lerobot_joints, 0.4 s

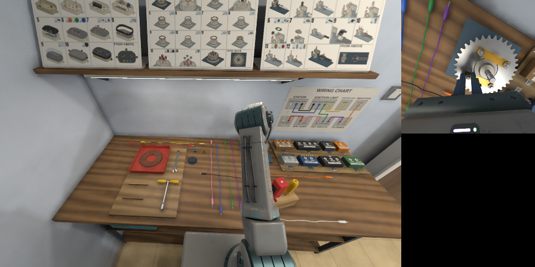R joints -4 56 -33 75 32 59 115, 660 -163 100, -1 0 -100, 50 -86 0, 12. Torso joints 591. Base. Head 2 41. Camera 8 153 761, 75 3 -66, 4 -100 0
{"j1.pos": -3.7, "j2.pos": 55.6, "j3.pos": -33.2, "j4.pos": 75.4, "j5.pos": 31.9, "j6.pos": 58.6, "j7.pos": 115.0, "grip.pos": 11, "t1.pos": 591.2, "forward.pos": 0.0, "left.pos": 0.0, "turn_left.pos": 0.0, "pan.pos": 2.3, "tilt.pos": 41.2}

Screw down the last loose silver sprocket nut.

{"j1.pos": -3.8, "j2.pos": 55.7, "j3.pos": -33.5, "j4.pos": 75.3, "j5.pos": 32.1, "j6.pos": 58.8, "j7.pos": 116.6, "grip.pos": 0, "t1.pos": 591.2, "forward.pos": 0.0, "left.pos": 0.0, "turn_left.pos": 0.0, "pan.pos": 2.3, "tilt.pos": 41.2}
